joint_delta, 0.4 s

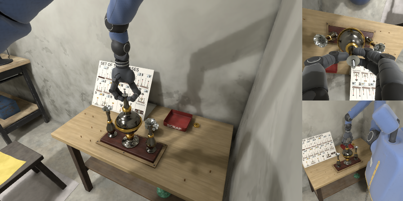R joints 27 127 -66 132 -43 5 75, 273 -700 1042, 5 1 -100, 86 51 5, 13, tips 0 -22 158, 15 11 160, -15 17 160. Torso joints 808. Base. Camera -375 -378 1493, 67 -50 -54, -61 -79 -2

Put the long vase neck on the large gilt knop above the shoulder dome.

R500500500500500500500504t500497500i500503500m500502500 B500500500
